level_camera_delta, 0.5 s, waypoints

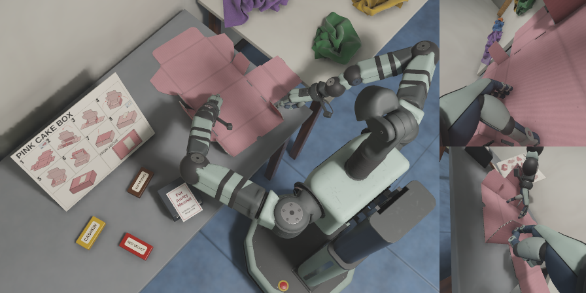R 297 1536 787, -17 98 2, -98 -17 12, 0, tips 28 66 79, 24 92 102, 4 34 54, -8 32 49. L 18 1573 780, 1 100 4, -25 4 -97, 81, tips 13 13 102, 17 -89 104, 3 -90 105, -10 -90 102. Base. Camera 1585, 2 93 38, 100 -2 0

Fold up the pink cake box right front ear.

R475517482500500500500t499500500i500501499m500500500r500500500 L499523491497499499494t504493501i500501500m499515503r500500500 B500499500
